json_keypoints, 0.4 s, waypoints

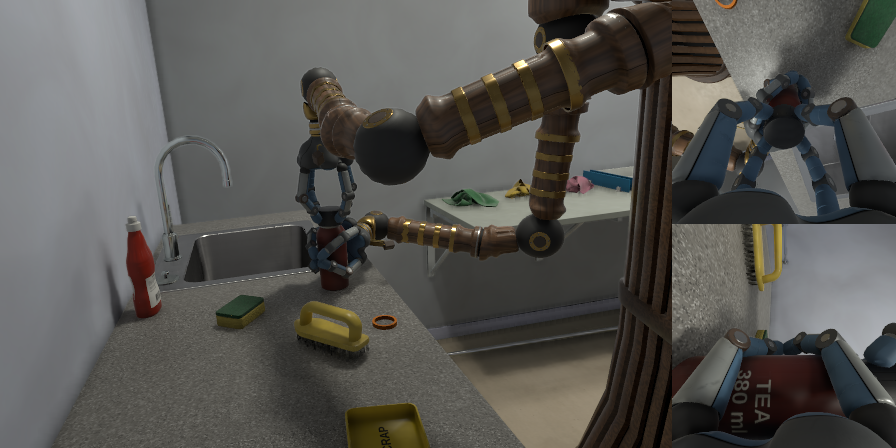R 656 -148 90, 50 86 -1, 61 -35 71, 4, tips 0 -12 170, 12 -2 168, -1 12 169, -13 -1 169. L 625 -200 183, 0 -1 -100, 75 66 0, 50, tips 0 34 178, 34 0 178, 0 -35 178, -35 0 178. Camera 555 894 453, 5 -96 -26, -100 -3 -7
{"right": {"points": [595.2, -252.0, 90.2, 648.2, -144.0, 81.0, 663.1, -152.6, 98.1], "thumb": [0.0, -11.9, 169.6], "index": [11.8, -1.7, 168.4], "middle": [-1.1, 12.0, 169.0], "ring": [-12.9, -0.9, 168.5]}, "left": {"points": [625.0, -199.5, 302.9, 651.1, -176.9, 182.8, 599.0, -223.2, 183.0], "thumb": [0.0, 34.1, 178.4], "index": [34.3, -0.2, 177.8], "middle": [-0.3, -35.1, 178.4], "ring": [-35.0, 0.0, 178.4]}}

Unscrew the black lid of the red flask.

{"right": {"points": [595.4, -251.5, 89.0, 649.6, -144.1, 81.5, 661.9, -151.2, 95.6], "thumb": [-2.0, 10.1, 153.6], "index": [-5.2, 4.3, 159.4], "middle": [8.9, -4.0, 160.0], "ring": [6.1, -13.9, 157.5]}, "left": {"points": [623.9, -200.5, 305.2, 633.8, -167.1, 185.1, 614.3, -234.5, 185.2], "thumb": [0.0, 35.1, 178.4], "index": [35.5, -0.3, 177.9], "middle": [-0.5, -36.3, 178.5], "ring": [-36.3, 0.1, 178.6]}}
